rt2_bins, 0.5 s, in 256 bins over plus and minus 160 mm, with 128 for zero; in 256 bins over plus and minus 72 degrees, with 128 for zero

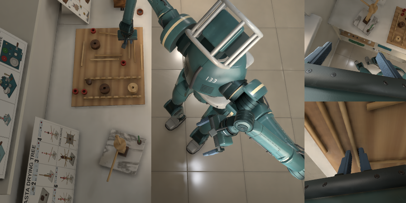R 112 -542 35, -10 -13 -99, 79 -62 0, 19. L 313 218 474, 46 -27 -85, -52 -85 -1, 110. Base. Camera 652 295 1614, -24 -26 -94, -76 65 1

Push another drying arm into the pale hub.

0 128 128 121 128 128 128 212 128 128 128 128 128 128 0 128 128 128
